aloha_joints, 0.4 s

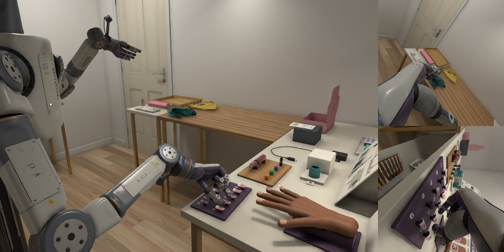R joints 19 24 -41 103 -18 -63 -4, 595 -189 33, 48 -61 -63, 79 61 2, 13, tips 15 27 125, 15 66 125, 6 44 75, -10 40 66, -22 39 59. L joints -19 67 59 137 32 -96 129, 419 543 464, 94 10 -34, 12 -99 6, 96, tips 15 12 123, 21 -106 124, 4 -106 125, -13 -107 122, -28 -104 102. Torso joints 700. Base. Camera 318 -798 467, 25 92 -29, 96 -27 -2
[-0.328, 1.175, 1.022, 2.389, 0.560, -1.672, 2.248, 1.00, 0.015, 0.012, 0.123, 0.021, -0.106, 0.124, 0.004, -0.106, 0.125, -0.013, -0.107, 0.122, -0.028, -0.104, 0.102, 0.326, 0.425, -0.715, 1.795, -0.317, -1.101, -0.074, 0.14, 0.015, 0.027, 0.125, 0.015, 0.066, 0.125, 0.006, 0.044, 0.075, -0.010, 0.040, 0.066, -0.022, 0.039, 0.059, 0.700, 0.000, 0.000, 0.000]

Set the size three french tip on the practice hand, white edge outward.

[-0.328, 1.174, 1.022, 2.389, 0.559, -1.672, 2.248, 1.00, 0.015, 0.012, 0.123, 0.021, -0.106, 0.124, 0.004, -0.106, 0.125, -0.013, -0.107, 0.122, -0.028, -0.104, 0.102, 0.319, 0.422, -0.717, 1.777, -0.330, -1.081, -0.061, 0.12, 0.015, 0.030, 0.125, 0.015, 0.064, 0.126, 0.006, 0.044, 0.075, -0.010, 0.040, 0.065, -0.021, 0.039, 0.059, 0.700, 0.000, 0.000, 0.000]
